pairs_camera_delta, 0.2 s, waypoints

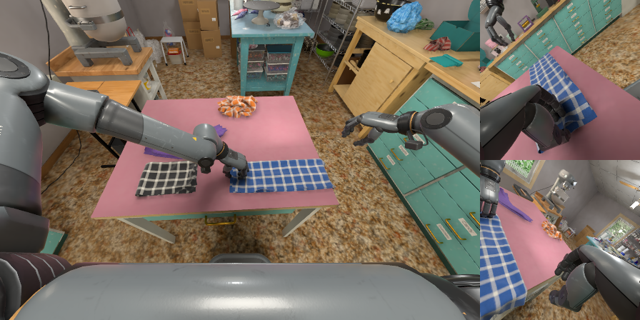R 402 -79 574, -10 44 89, -57 -76 31, 29, tips 17 24 124, 26 70 125, 6 70 125, -15 70 121. L -21 62 646, -10 59 80, -99 -1 -11, 23, tips 17 -27 123, 25 -66 124, 6 -67 124, -14 -67 121. Base. Head 0 54. Camera 696, 0 -58 -81

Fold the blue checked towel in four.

R: position x=+0 y=+0 z=+0 thumb thumb_x=+0 thumb_y=+0 thumb_z=+0 index index_x=+0 index_y=+0 index_z=+0 middle middle_x=+0 middle_y=+0 middle_z=+0 ring ring_x=+0 ring_y=+0 ring_z=+0 | L: position x=+1 y=+1 z=+2 rotation rx=-0.1 ry=-0.1 rz=+0.1 grip=+3 thumb thumb_x=+0 thumb_y=+0 thumb_z=+0 index index_x=+0 index_y=-4 index_z=+1 middle middle_x=+0 middle_y=-2 middle_z=+0 ring ring_x=+0 ring_y=+0 ring_z=+0 | head pan=+0.0 tilt=-0.1
